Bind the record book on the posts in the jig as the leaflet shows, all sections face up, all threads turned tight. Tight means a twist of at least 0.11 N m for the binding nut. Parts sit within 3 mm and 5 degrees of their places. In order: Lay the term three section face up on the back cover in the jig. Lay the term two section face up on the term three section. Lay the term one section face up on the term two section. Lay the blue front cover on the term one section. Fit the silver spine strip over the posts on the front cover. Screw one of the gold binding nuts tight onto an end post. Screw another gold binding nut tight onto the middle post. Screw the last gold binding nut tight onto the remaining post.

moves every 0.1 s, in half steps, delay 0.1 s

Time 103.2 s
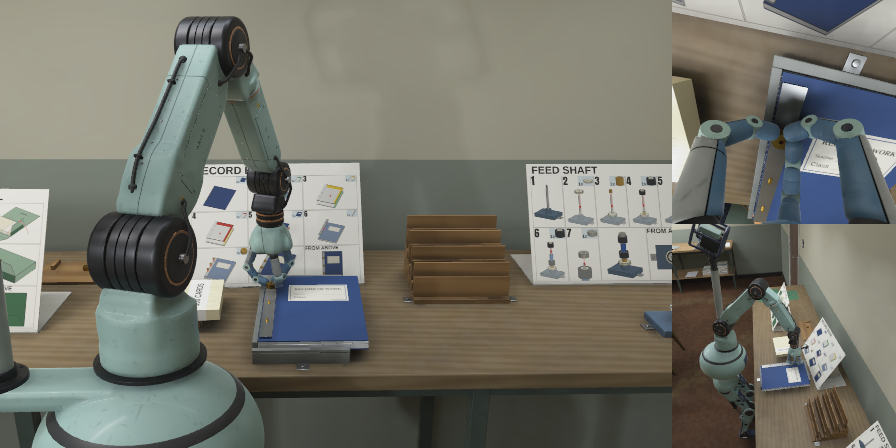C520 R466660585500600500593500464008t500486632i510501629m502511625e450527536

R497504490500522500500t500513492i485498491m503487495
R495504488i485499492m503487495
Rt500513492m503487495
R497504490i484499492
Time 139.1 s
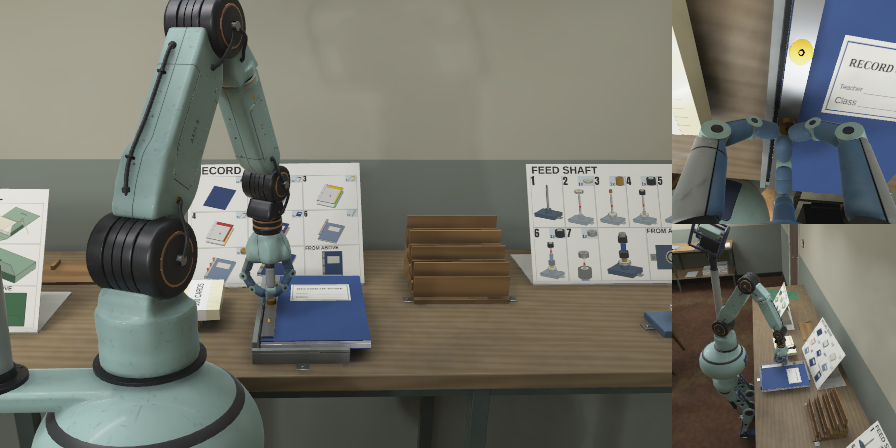C520 R467656563500600500594500466014t500482633i513509633m490506630e450517524

Rt500496499
Rt500499499
hold
Ri501500500
hold
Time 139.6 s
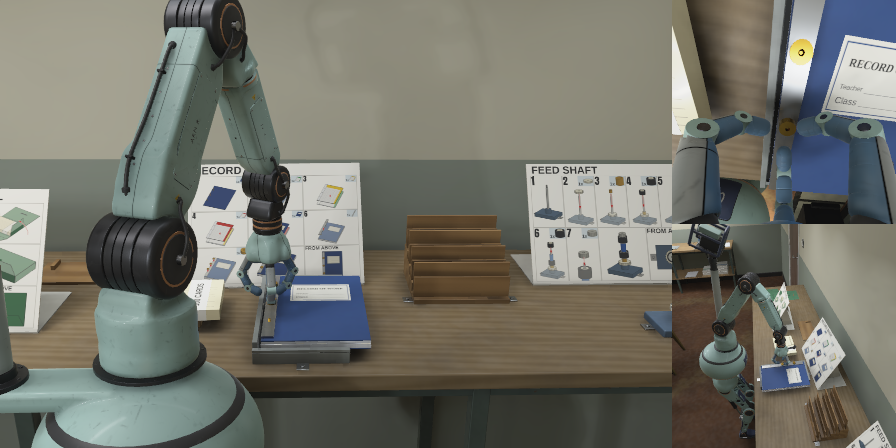C520 R467656563500600500594500466034t500475632i522512633m479512633e450517524

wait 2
R503500500500494500500t500505500i496498500m505497500
R503502500500486500500
R503504500500480500500t500505500i496498500
R504506502500476500500t500503500i495497500m505497500
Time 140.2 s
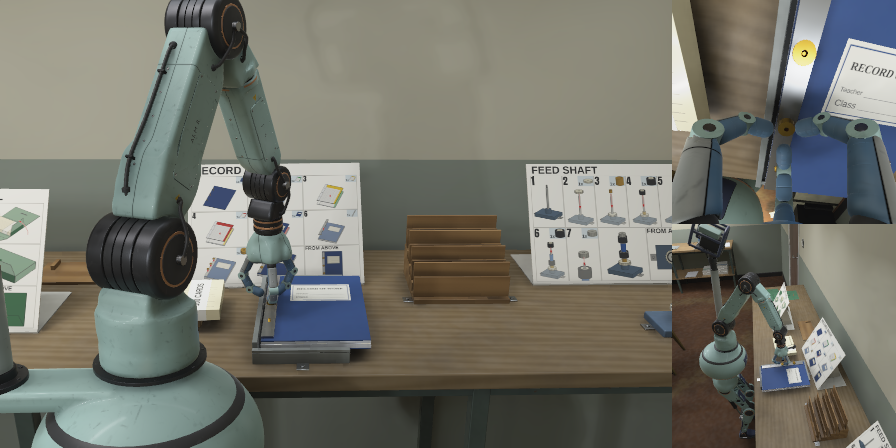C520 R467656563500600500596500473026t500479632i519511633m483510633e450517524

R506506500500474500500t500503500m505497500
R504504499500476500500t500503500i495497500m505497500
R503506500500480500500t500504500i495497500m505497500
R503510500500486500500t500504500i495497500m505497500
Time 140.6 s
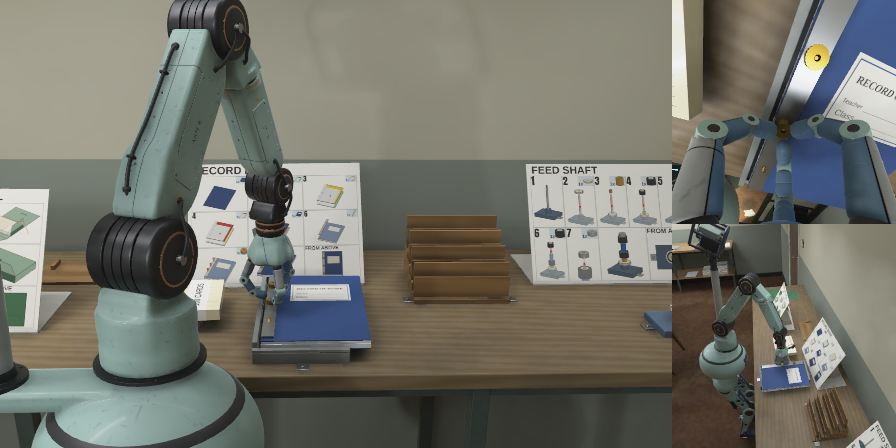C520 R468657563500600500600500491016t500483632i514508633m488507633e451518525

R502514499t500504500i498499500m505497500
R500516500500498500500t500503498i496498496m505497496
R499518498t500508495i489494491m511494491
R497516500499506498500t500512492i483490486m517490485
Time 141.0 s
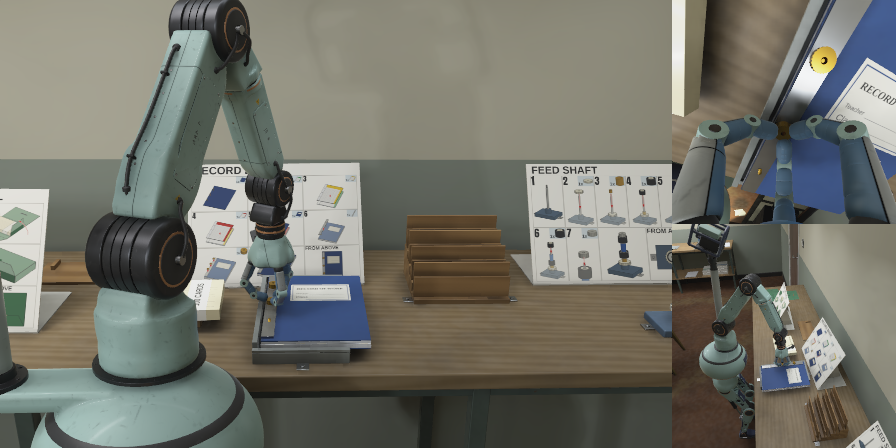C520 R468658563500600500600500495014t500484632i513508633m489507633e451519526

R494514500499518498500t500513493i482489486m518489485
R492514499498532501500
R492514499498548501500
R494514500498556501500
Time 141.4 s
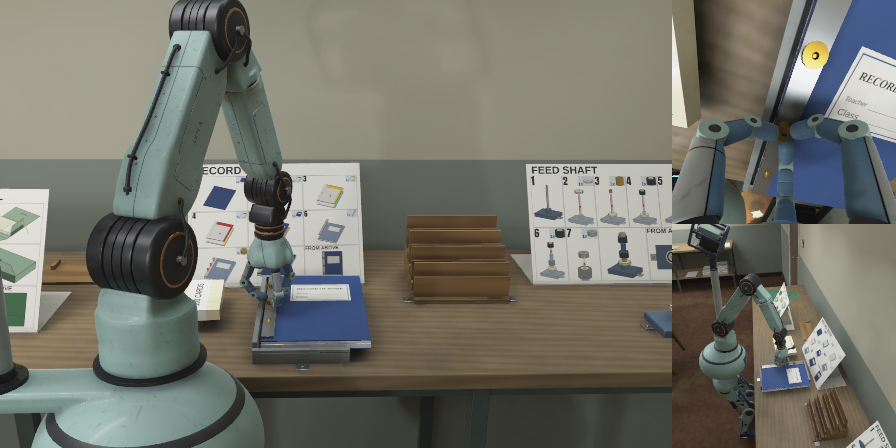C520 R468659563500600500598500479014t500485631i514508632m490509633e451519526

R496514501500540500500
hold
hold
hold
